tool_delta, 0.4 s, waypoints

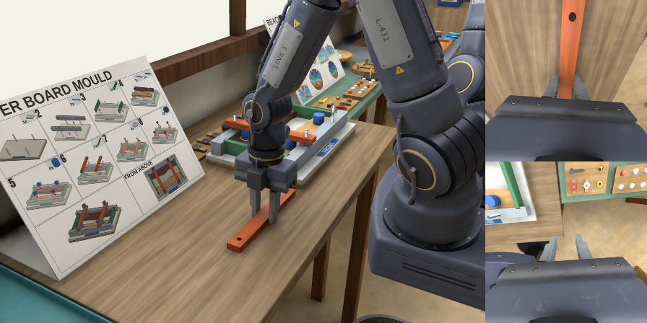R 380 322 1301, 0 100 0, 50 0 87, 36. L 44 502 767, 0 100 0, 86 0 -51, 28. Base. Camera 515, 0 45 89, 100 0 0

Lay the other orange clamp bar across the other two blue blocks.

R500500500 L500500486500500500472 B500500500
